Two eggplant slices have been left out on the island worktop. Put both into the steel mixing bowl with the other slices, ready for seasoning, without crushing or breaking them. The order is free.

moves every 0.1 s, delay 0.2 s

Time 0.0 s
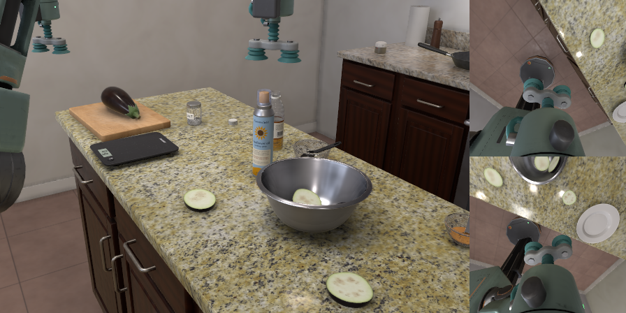C523 R513534416499600500594501466040e442475406 L412544477500600500594500465040e342480448

hold
R501503500500501500500
R503507499500502500500
R507515499500503500500
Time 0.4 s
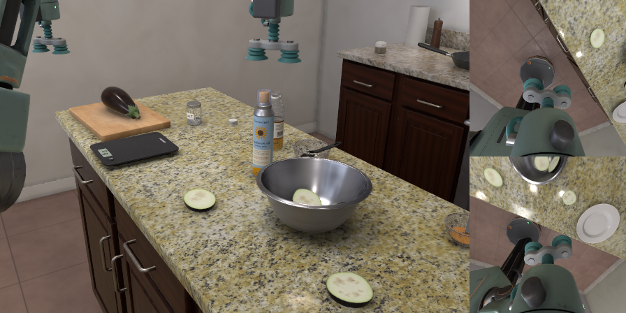C523 R513534416499600500594501465040e442475406 L412544477500600500594500465040e342480448

R511525499500505500500
R516535498500508500500
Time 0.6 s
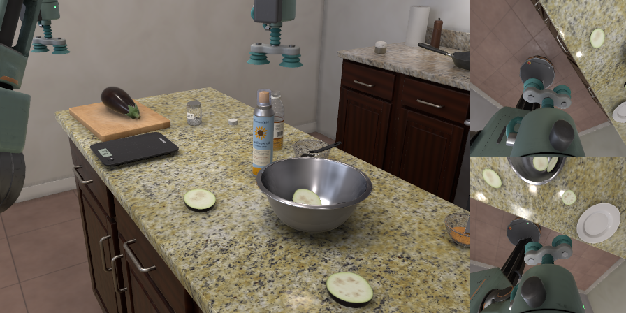C523 R514536416499600500593501464040e442476407 L412544477500600500594500465040e342480448

R519542498500510499500
R521547497500510499500
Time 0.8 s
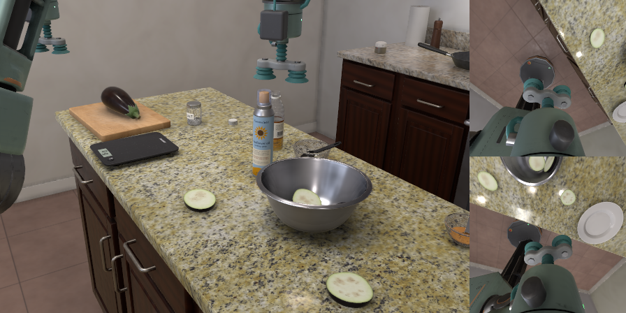C523 R516543416499600500591501459040e444478410 L412544477500600500594500465040e342480448

R521548497500510499500
R521548497500510500500
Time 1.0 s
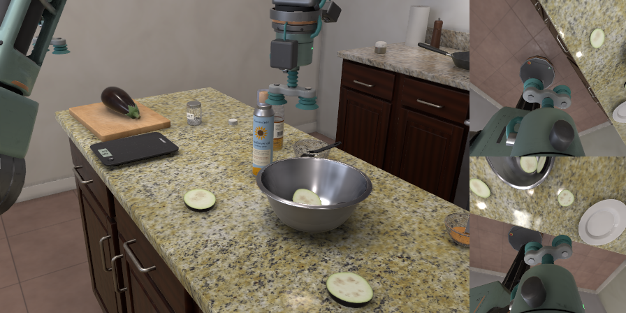C523 R521553416499600500588501452040e449481414 L412544477500600500594500465040e342480448

R521547497500510499500e529524513
R520547497500510499500e528526512
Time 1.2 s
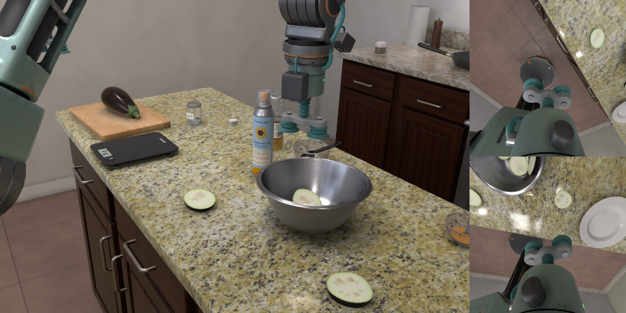C523 R526564415499600500584501446040e455486417 L412544477500600500594500465040e342480448

R520548498500511499500
R520548498500510499500
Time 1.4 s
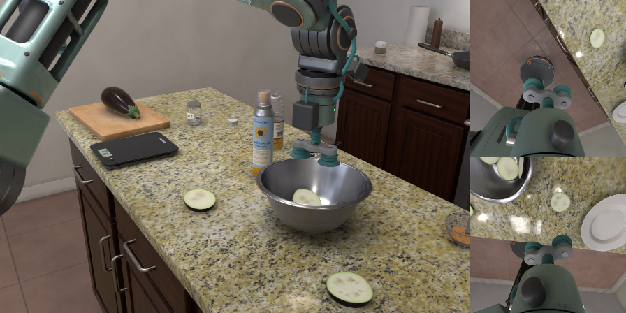C523 R529571415499600500581501441040e461491420 L412544477500600500594500465040e342480448

R519548497500510499500
R518548498500510500500
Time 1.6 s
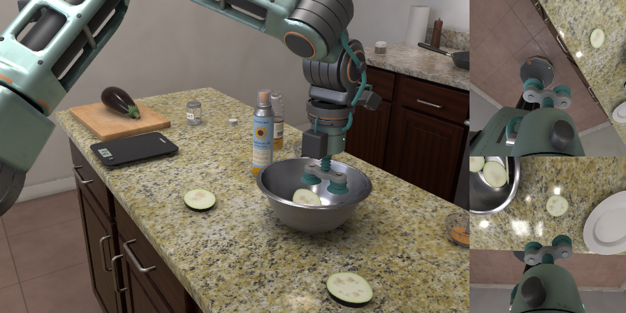C523 R535585414499600500574500433040e468497422 L412544477500600500594500465040e342480448

R517548498500510500500
R515546498500510499500
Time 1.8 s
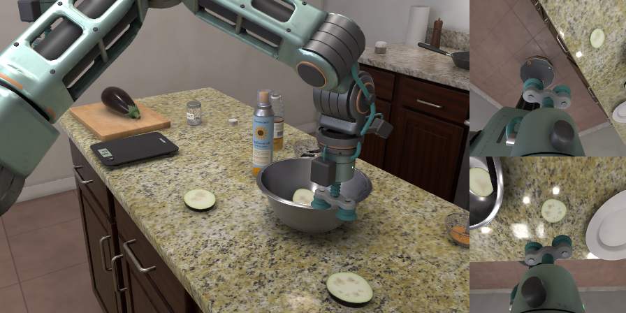C523 R539596414499600500569500427040e474503422 L412544477500600500594500465040e342480448

R513543499501510499500
R509536499501508499500
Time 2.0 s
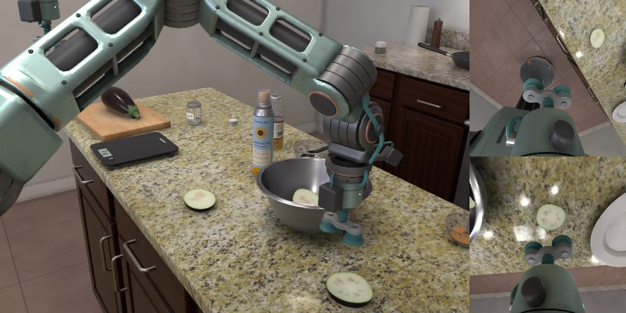C523 R543606413499600499563500422040e481509422 L412544477500600500594500465040e342480448

R506529499500506499500
R503520500500504499500e507517503
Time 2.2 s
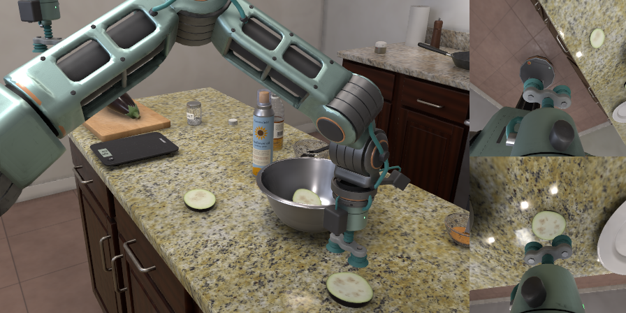C523 R546616413499600500557501418040e486515421 L412544477500600500594500465040e342480448

R501513500
R500506500
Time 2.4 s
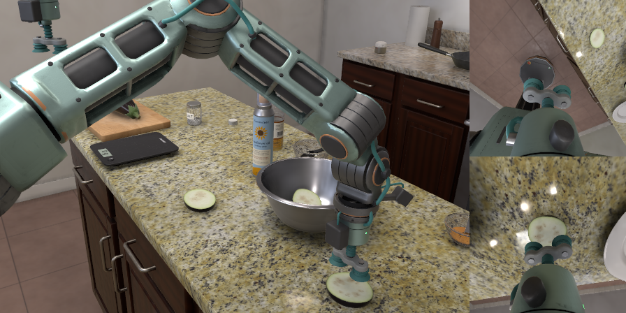C523 R547622413499600500554500416040e489520421 L412544477500600500594500465040e342480448

hold
R499500500
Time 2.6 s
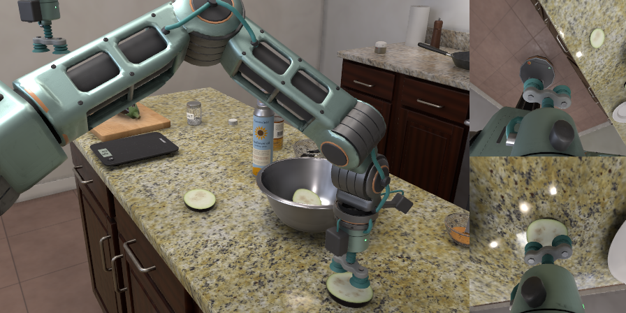C523 R547624413500600500553500415040e489523421 L412544477500600500594500465040e342480448

hold
hold
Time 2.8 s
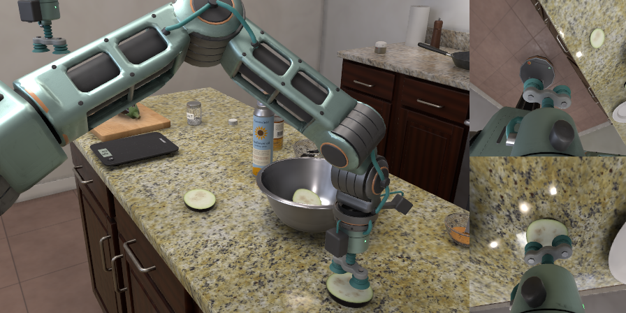C523 R547624413500600500553500415040e490523422 L412544477500600500594500465040e342480448

R501501500
R501503501
R501505501
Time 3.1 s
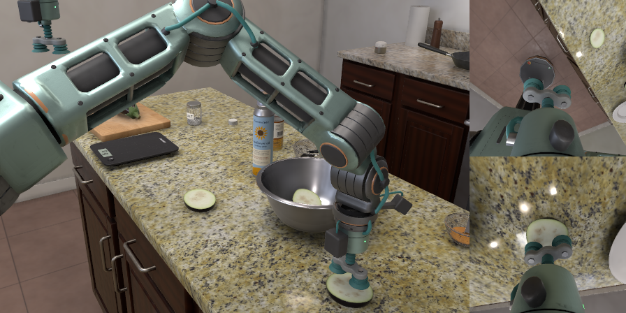C523 R547624413500600500553500415040e490523422 L412544477500600500594500465040e342480448

R501505501
R501505501
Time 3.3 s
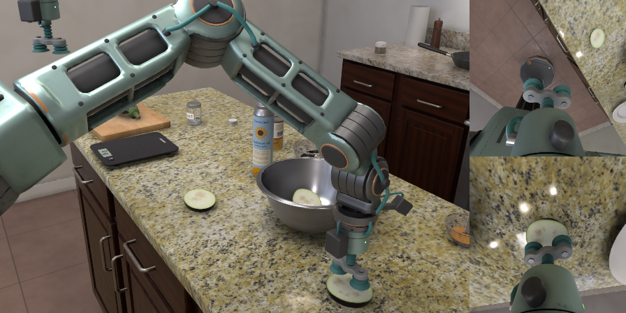C523 R547625413500600500553500415040e490524422 L412544477500600500594500465040e342480448

R501505501
R501505500
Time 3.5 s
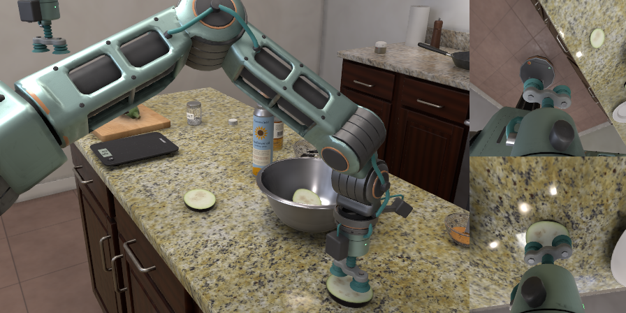C523 R547626413500600500553500415040e490525422 L412544477500600500594500465040e342480448

R500505500
R500505500
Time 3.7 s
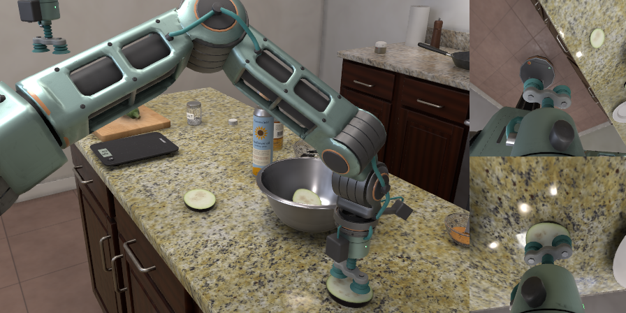C523 R548627414500600500553500415040e491526421 L412544477500600500594500465040e342480448

R500505500
R499505500
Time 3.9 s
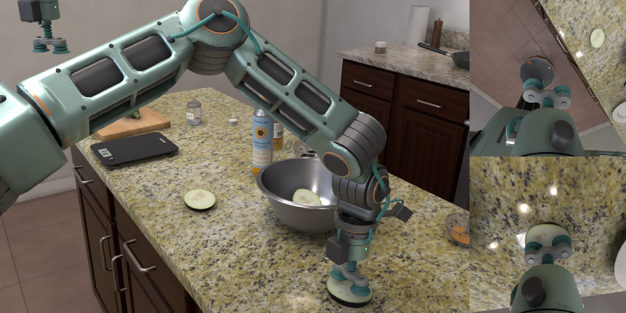C523 R548628414500600500553500415040e491526421 L412544477500600500594500465040e342480448

R499505500
R500505500
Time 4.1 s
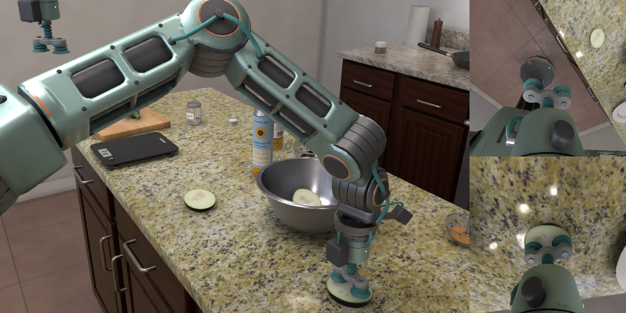C523 R548630414500600500553500415040e491527421 L412544477500600500594500465040e342480448

R500505500
R500506500
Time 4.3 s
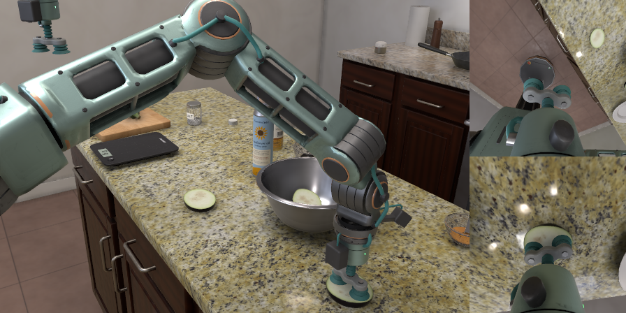C523 R548631414500600500553500415040e492528422 L412544477500600500594500465040e342480448

R500500500
R500497500
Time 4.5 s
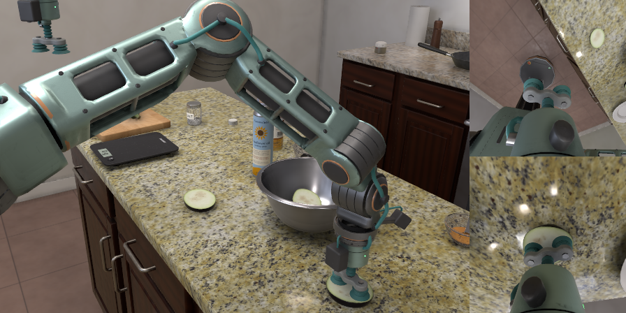C523 R548632414500600500553500415040e492529422 L412544477500600500594500465040e342480448

hold
hold
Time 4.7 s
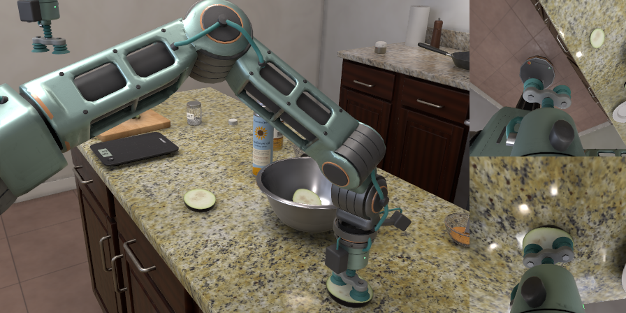C523 R548632414500600500553500415040e492529422 L412544477500600500594500465040e342480448

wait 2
R500501500500500500460
hold
R499500500
